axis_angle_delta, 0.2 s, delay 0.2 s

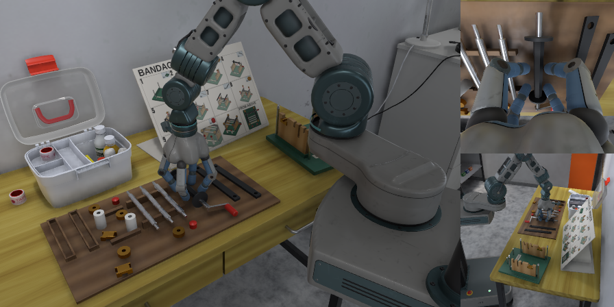R 531 10 40, -1 0 -100, -92 -39 0, 44, tips 0 -32 157, 31 0 158, 0 32 158, -32 0 157. Base. Camera 32 637 624, 44 -73 -52, -86 -52 0

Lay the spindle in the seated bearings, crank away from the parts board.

position: 0.0 0.0 -0.4; rotation: 0.05 -1.00 0.06 0.1; gripper: 3.8; thumb: 0.0 0.4 0.0; index: -0.5 0.0 0.0; middle: 0.0 -0.6 0.0; ring: 0.5 0.0 0.0
base: 0.0 0.0 0.0
